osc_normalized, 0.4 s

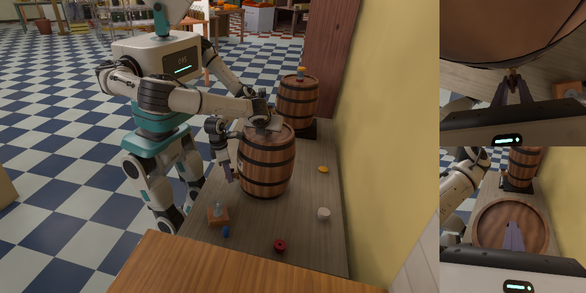R 479 78 270, -11 73 -68, 99 17 2, 0. L 365 -17 63, 19 16 -97, 64 -77 0, 23. Base. Camera 800 -785 787, -45 71 -54, 85 53 -1

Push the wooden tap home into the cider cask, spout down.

[0.000, 0.000, 0.000, 0.000, 0.000, 0.000, 1.00, 0.035, 0.029, 0.000, 0.000, 0.000, 0.000, 1.00, 0.000, 0.000, 0.000]
